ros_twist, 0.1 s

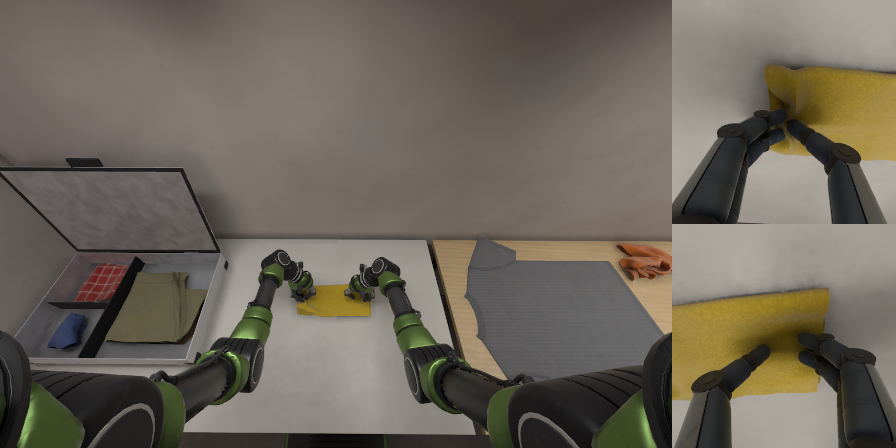R 502 -92 23, 0 0 -100, 0 -100 0, 30, tips 0 -24 145, 12 23 146, -12 23 147. L 497 129 37, -12 0 -99, 0 -100 0, 0, tips 0 12 146, 12 -5 147, -12 -5 147. Base. Head 0 52. Camera 109 0 1003, 62 0 -79, 0 -100 0

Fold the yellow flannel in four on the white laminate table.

right_twist: {linear: {x: 0.000, y: 0.000, z: 0.000}, angular: {x: 0.00, y: 0.00, z: 0.00}}
right_gripper: {position: 0.030}
right_thumb: {thumb_x: 0.000, thumb_y: 0.000, thumb_z: 0.000}
right_index: {index_x: 0.000, index_y: 0.000, index_z: 0.000}
right_middle: {middle_x: 0.000, middle_y: 0.000, middle_z: 0.000}
left_twist: {linear: {x: 0.015, y: 0.007, z: 0.032}, angular: {x: -0.01, y: 0.37, z: 0.00}}
left_gripper: {position: 0.000}
left_thumb: {thumb_x: 0.000, thumb_y: 0.000, thumb_z: 0.000}
left_index: {index_x: 0.000, index_y: 0.000, index_z: 0.000}
left_middle: {middle_x: 0.000, middle_y: 0.000, middle_z: 0.000}
cmd_vel: {linear: {x: 0.000, y: 0.000}, angular: {z: 0.00}}
head: {pan: 0.00, tilt: 0.00}
